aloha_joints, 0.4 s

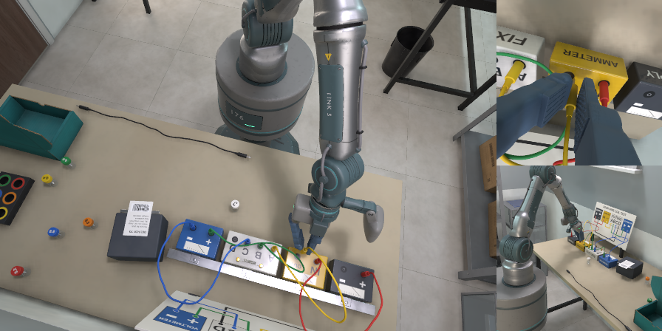R joints -40 29 110 -30 19 56, 520 357 90, 41 12 -91, -19 98 5, 10. Torso joints 114. Base. Camera 712 258 830, -39 -16 -91, -45 89 4
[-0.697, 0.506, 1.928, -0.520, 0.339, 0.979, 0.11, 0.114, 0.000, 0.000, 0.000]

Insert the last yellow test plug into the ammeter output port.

[-0.685, 0.522, 1.923, -0.526, 0.326, 0.974, 0.07, 0.114, 0.000, 0.000, 0.000]
